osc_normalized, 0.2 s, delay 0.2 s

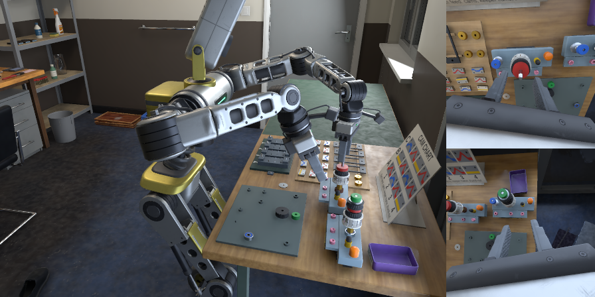R 448 -252 279, 45 12 -88, 26 -97 0, 38. L 509 42 193, 0 0 -100, -24 -97 0, 47. Base. Camera 472 -1044 703, -29 86 -43, 95 32 -2

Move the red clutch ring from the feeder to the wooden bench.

[0.000, 0.000, 0.000, 0.000, 0.000, 0.000, 0.31, -0.002, 0.000, -0.057, 0.000, 0.000, 0.000, 0.15, 0.000, 0.000, 0.000]
